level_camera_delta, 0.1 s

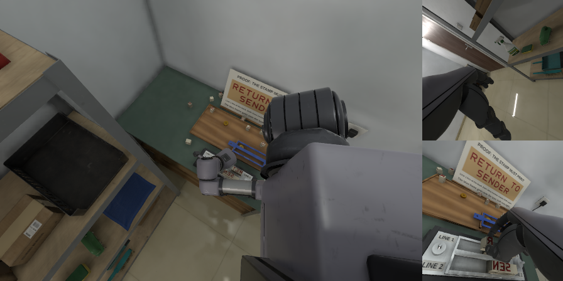R 58 864 282, 2 100 4, 75 -4 66, 4, tips 14 34 124, 22 62 125, 5 45 62, -12 42 56, -28 40 51. L -149 819 -324, -3 94 -34, 96 12 26, 96, tips 15 12 123, 26 -105 124, 5 -106 125, -16 -106 122, -40 -102 103. Base. Head -83 66. Camera 1751, 0 91 41, 100 0 0

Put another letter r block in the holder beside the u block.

R501514499501503500496t504511497i499488496m500500500r500501500l500499501 L500500500t500500500r500500500 B500500500
